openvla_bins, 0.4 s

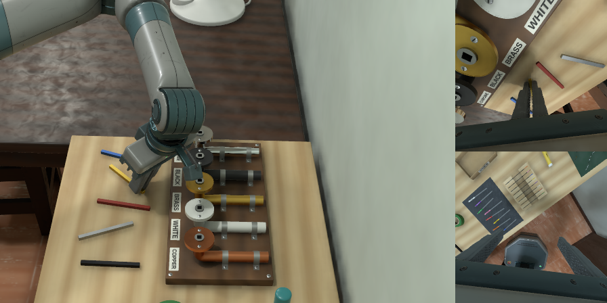R -283 275 683, -6 75 66, -69 45 -57, 128. L -168 61 1285, -35 48 80, -69 45 -57, 6. Camera 922, 6 -75 -66

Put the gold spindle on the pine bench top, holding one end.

128 128 128 128 128 128 255 128 128 128 128 128 128 57
